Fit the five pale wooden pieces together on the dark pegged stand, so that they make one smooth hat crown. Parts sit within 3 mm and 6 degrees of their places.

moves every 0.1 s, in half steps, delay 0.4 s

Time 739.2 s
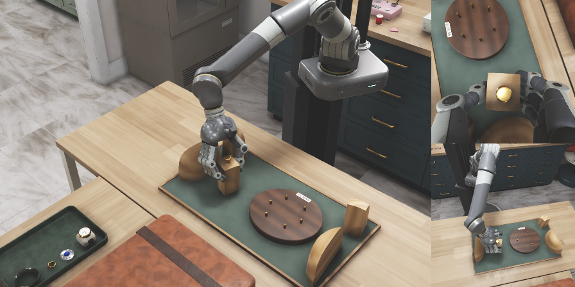C539 R497776559519591462412499453047t500464675i530534678m500534678r470533678e565668620

hold
hold
Rt500516496i500491498m500491498r500491498
R500500500t500501500i500499500m500499500r500499500
Rt500498500i500501500m500501500r500501500
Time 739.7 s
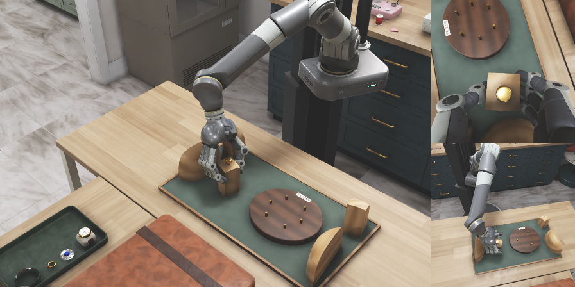C539 R497777559519591462412499453048t500463675i530534678m500534678r470534678e564668619

Rt500498500i500503500m500503500r500503500
Rt500497500i500504500m500504500r500504500
Rt500493500i500509500m500509500r500509500
Rt500483500i500516500m500516500r500516500
R501498503t500482500i500518500m500518500r500519500
R499484506502506501500r500514500
R498466512504514500500
R499452522504522500500
R501450530506528501500e542468514
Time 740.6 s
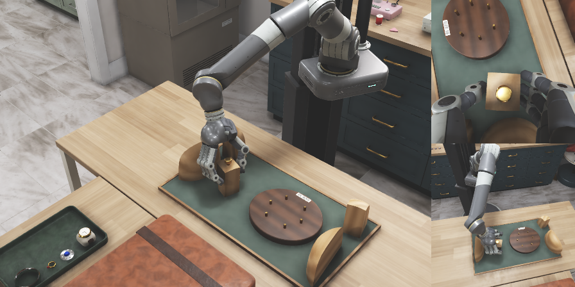C539 R497778559519591462412499453072t500451676i530547678m500547679r470547678e564668619

R504452534506532501500i500501500e547468514
R506460535504534500500
R507466538504534500500
R510472540504534500500
R513478539504534500500
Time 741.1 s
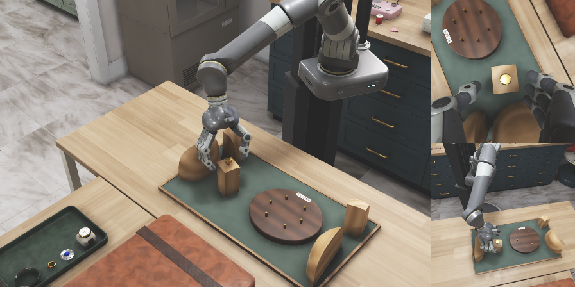C539 R496767565511592463404500471092t500442676i530556678m500556678r470557678e571662622

R513482539504534500500
R512484541502536501500
R514486542501534503500
R515490543499534502500
R515494543499534502500
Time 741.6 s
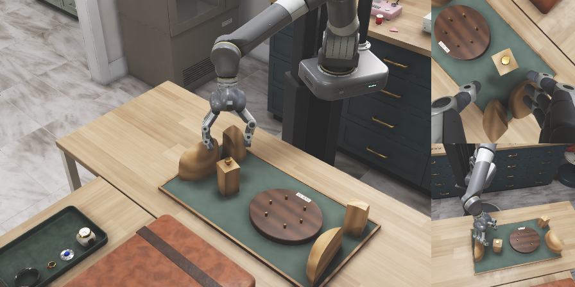C539 R499759576498594465400500505092t500441676i530557678m500556678r470557678e584653629

R514496544499534502500
R515498547499534502500e541484525
R518500551497534501500e540484527
R519504552496532503500
R519508549496528503500
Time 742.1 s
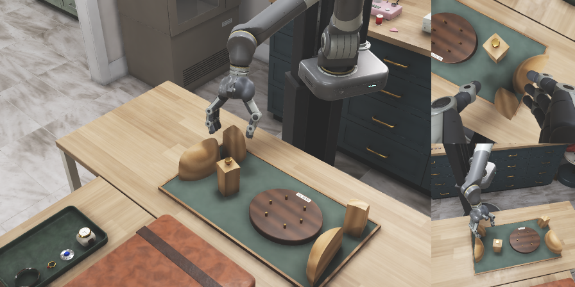C539 R502756588485593467408498538092t500441676i530557678m500556678r470557678e595646637

R517512544495524502500
R511516534497518501500
R505516523499512502500
R501510510
R501504503500502500500
